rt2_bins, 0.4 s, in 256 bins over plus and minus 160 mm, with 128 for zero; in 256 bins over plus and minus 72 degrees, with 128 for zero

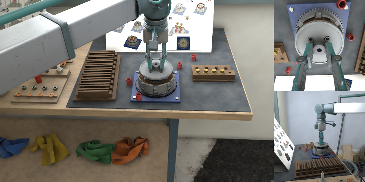R 662 -506 101, 0 0 -100, 0 100 0, 25. Base. Camera -12 -528 581, 74 10 -66, 9 -99 -5

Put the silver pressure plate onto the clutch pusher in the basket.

0 128 128 126 128 128 128 148 128 128 128
